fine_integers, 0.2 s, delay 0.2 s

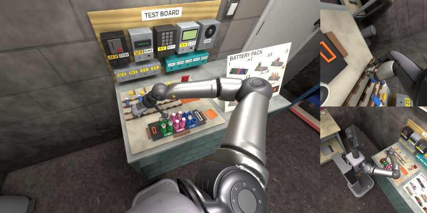R 456 -78 894, 29 -3 -96, 10 100 0, 5, tips 13 27 104, 13 52 106, 5 37 62, -8 34 55. Base. Head -25 52. Camera 118 -34 1386, 56 -26 -79, -42 -91 0
45629,-7754,89442,1358,28427,-226,511,1270,2673,10446,1338,5228,10568,537,3660,6208,-823,3370,5539,0,0,0,-4379,9078

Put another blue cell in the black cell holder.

46865,-7680,88022,1352,28412,-218,539,1273,2688,10456,1336,5217,10568,536,3655,6235,-821,3370,5550,-18,-6,0,-4379,9076
